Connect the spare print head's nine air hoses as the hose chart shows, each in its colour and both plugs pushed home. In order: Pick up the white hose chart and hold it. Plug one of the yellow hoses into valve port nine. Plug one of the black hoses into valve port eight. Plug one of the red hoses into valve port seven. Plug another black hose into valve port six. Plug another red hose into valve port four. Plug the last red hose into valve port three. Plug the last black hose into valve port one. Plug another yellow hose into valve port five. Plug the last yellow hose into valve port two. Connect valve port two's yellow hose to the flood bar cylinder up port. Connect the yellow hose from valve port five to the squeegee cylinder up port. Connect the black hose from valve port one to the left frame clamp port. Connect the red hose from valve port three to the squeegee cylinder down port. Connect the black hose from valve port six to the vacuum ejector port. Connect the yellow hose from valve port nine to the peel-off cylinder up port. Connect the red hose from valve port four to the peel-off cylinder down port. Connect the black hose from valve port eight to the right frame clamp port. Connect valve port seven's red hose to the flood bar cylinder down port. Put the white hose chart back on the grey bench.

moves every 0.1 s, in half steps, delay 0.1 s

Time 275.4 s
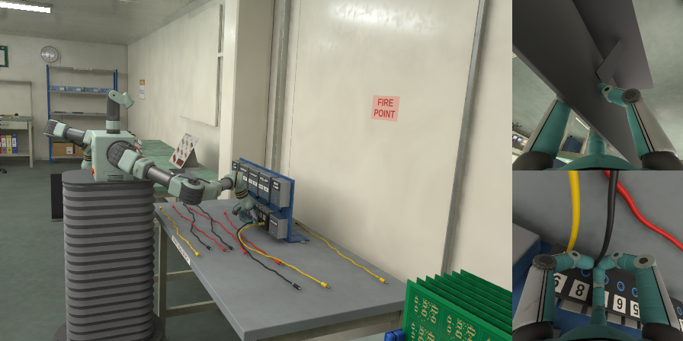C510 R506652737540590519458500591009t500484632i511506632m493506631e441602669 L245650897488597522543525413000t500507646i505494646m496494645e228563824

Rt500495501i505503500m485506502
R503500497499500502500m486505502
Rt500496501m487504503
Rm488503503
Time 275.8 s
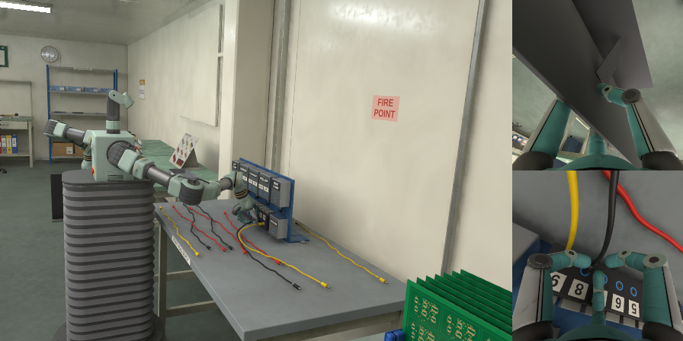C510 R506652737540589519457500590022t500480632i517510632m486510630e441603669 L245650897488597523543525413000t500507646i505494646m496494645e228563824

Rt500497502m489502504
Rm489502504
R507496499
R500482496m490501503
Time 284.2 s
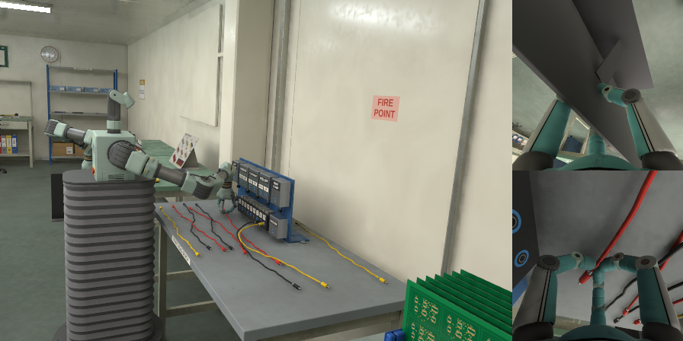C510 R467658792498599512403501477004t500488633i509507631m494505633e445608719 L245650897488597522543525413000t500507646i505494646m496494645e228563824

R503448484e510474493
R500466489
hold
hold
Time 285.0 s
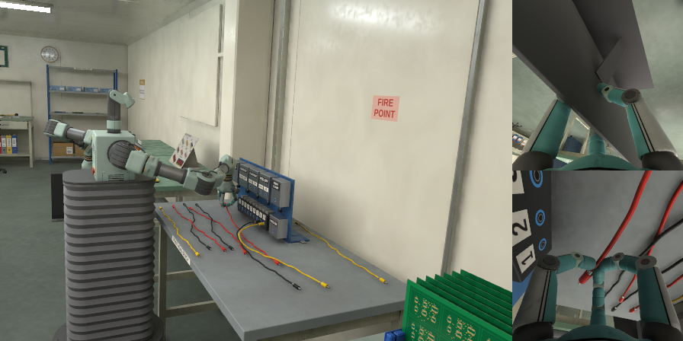C510 R467649790498599512403500477005t500488633i509507631m494505633e447603717 L245650897488597522543525413000t500507646i505494646m496494645e228563824

R483466444502526501500
R478456431502534501500
R476452421502542501500
R480454418502544501500t500505497i497497497m506495495
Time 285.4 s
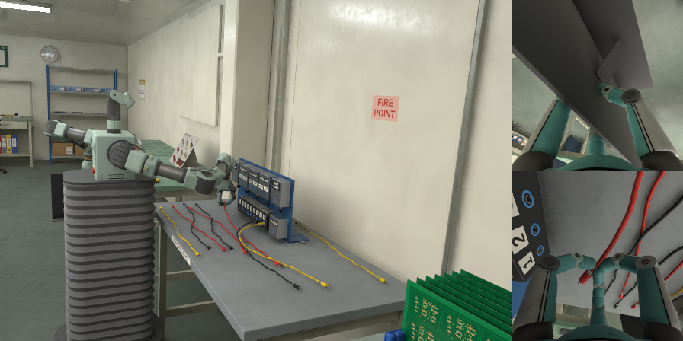C510 R465645783499599513401501489004t500488633i509507631m494505633e449600708 L245650897488597522543525413000t500507646i505494646m496494645e228563824

R486460419501544503500t500506496i496496496m507494494
R493466422501544503500t500507496i495495496m508494493
R500474428501546503500t500508495i494495495m509493492
R510480430502546501500t500505497i497497498m506495495
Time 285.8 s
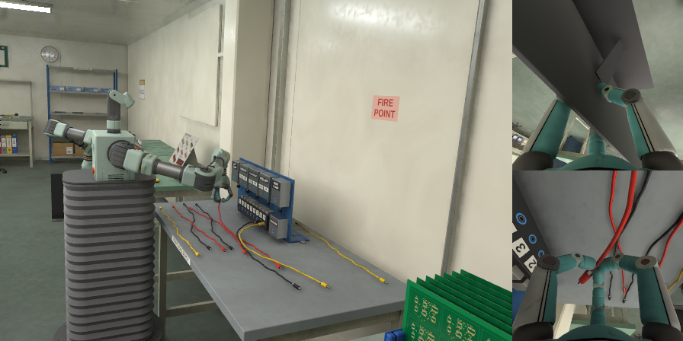C510 R462637768503599514402500519004t500489632i509507631m494505633e450592690 L245650897488597522543525413000t500507646i505494646m496494645e228563824

R515488432500546500500t500504498i498497499m505495497
R521494435500544500500
R523498438500544500500i498497498m505495496
R528502438502544501500t500505497
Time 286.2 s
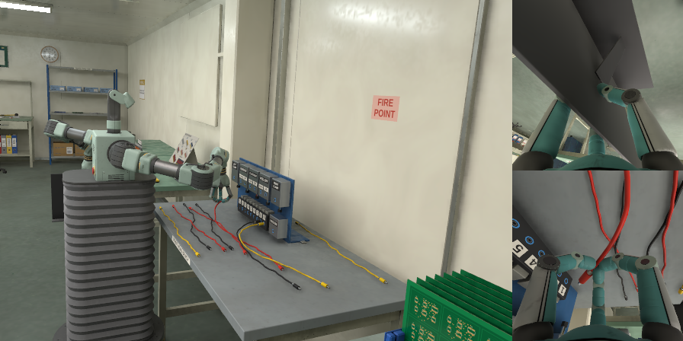C510 R464635759506599513409500542004t500488633i509507631m494505633e449589683 L245650897488597522543525413000t500507646i505494646m496494645e228563824

R530504439503546499500i497497498e487502457
R532508440501546498500
R533512442501544498500
R534516443501544498500
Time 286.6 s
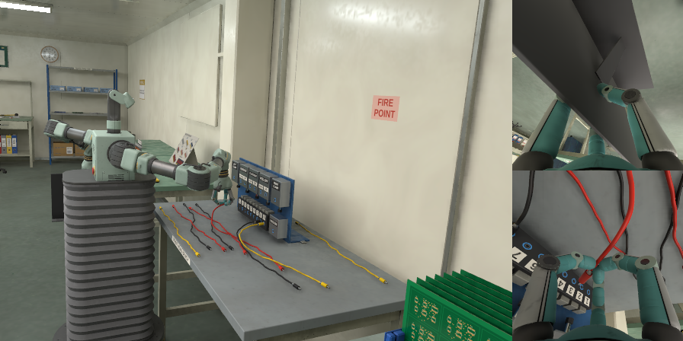C510 R470636749510599512424500565004t500488633i509507632m494505633e446589674 L245650897488597522543525413000t500507646i505494646m496494645e228563824

R538524445500544500500
R543530449501544498500
R549536459501538498500
R556538473501530498500
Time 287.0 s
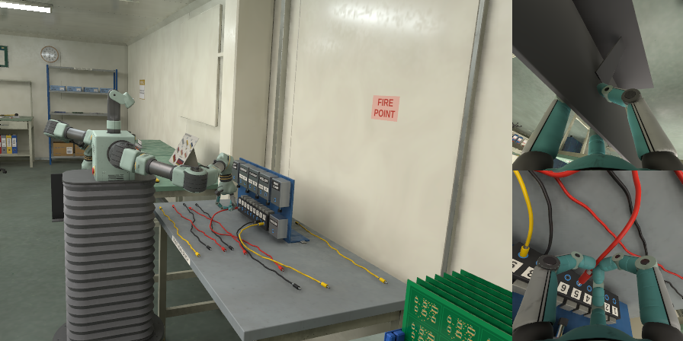C510 R476640740513599509444500583004t500488633i509507632m494505633e444590669 L245650897488597522543525413000t500507646i505494646m496494645e228563824

R559542491501520498500
R558544508
R552540517i497496497m506495495
R544534515500502500500t500506496i496496496m507495494
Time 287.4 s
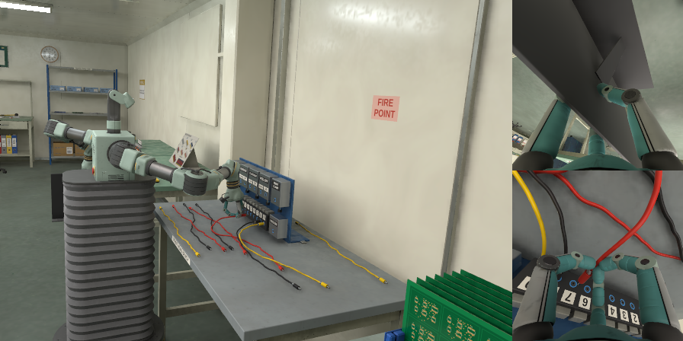C510 R486647737515599507456500590004t500488633i509507632m494505633e444594671 L245650897488597522543525413000t500507646i505494646m496494645e228563824

R529522509t500507495i495495495m508494493
Rt500506496i496496497m507495494
Rt500505497i498497498m505496495
hold
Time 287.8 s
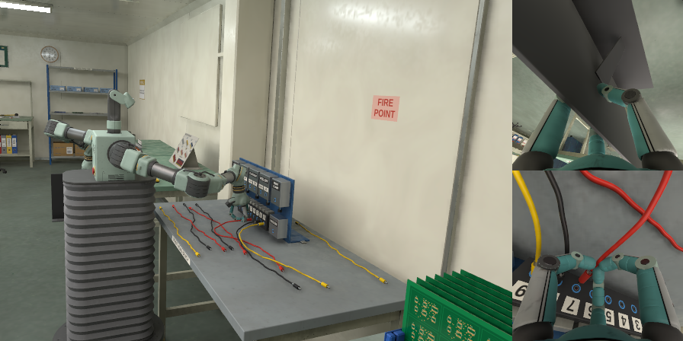C510 R492653740515599506457500590004t500488633i508507631m494505633e445597677 L245650897488597522543525413000t500507646i505494646m496494645e228563824

hold
Rm505495496
hold
hold
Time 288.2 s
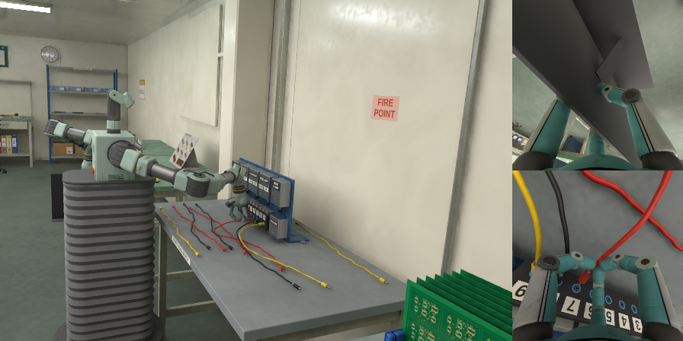C510 R492652740515599507457501590004t500488633i509507631m494505633e445597677 L245650897488597522543525413000t500507646i505494646m496494645e228563824

hold
hold
hold
hold
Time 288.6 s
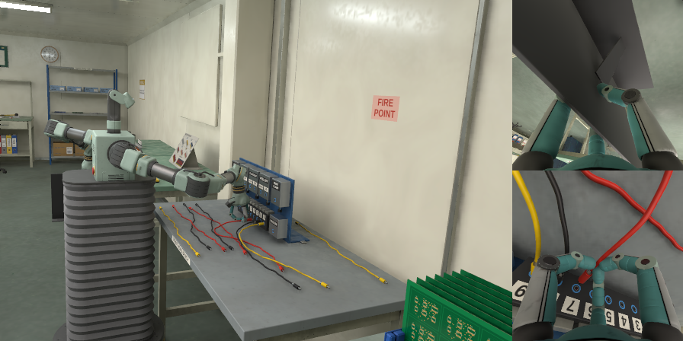C510 R492653740515599507457501590004t500488633i509507631m494505633e445597677 L245650897488597522543525413000t500507646i505494646m496494645e228563824

hold
hold
R504496500502498501500
R510494502502494501500
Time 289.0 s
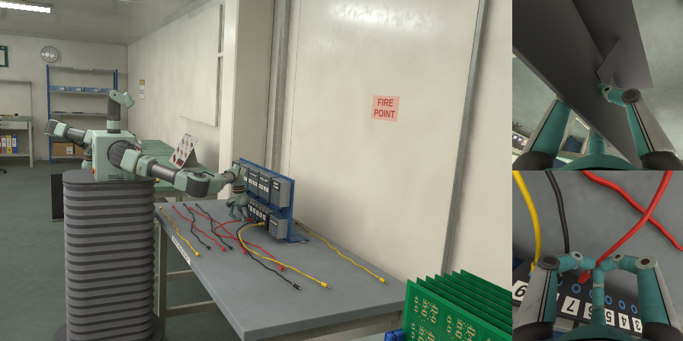C510 R492653740515599507457501590004t500488633i509507631m494505633e445597677 L245650897488597522543525413000t500507646i505494646m496494645e228563824

R514494504502492501500
R516494503
R514496502500496500500
R512498503
